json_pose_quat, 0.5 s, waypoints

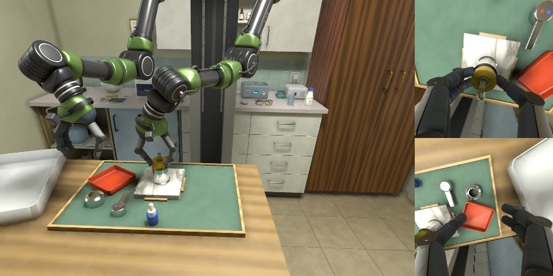R 579 -345 1040, 4 -7 -100, -11 -99 6, 62, tips 0 -40 145, 12 39 146, -12 39 146. L 519 -154 982, -1 11 -99, 6 -99 -11, 34, tips 0 27 144, 12 -23 146, -12 -24 146. Base. Camera 1117 3 1343, -90 -2 -43, -3 100 2
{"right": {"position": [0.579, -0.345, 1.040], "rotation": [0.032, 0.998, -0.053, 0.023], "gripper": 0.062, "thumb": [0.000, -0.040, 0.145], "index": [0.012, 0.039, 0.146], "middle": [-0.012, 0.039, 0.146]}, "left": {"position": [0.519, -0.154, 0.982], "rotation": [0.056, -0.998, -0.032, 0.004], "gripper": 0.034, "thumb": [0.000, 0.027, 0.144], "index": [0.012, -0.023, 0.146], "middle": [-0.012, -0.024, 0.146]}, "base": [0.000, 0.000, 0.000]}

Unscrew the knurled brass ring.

{"right": {"position": [0.578, -0.345, 1.040], "index": [0.012, 0.040, 0.147]}, "left": {"position": [0.519, -0.154, 0.986], "rotation": [0.049, -0.938, -0.343, 0.017], "gripper": 0.019, "thumb": [0.000, -0.004, 0.131], "index": [0.012, -0.002, 0.138], "middle": [-0.012, 0.001, 0.136]}}
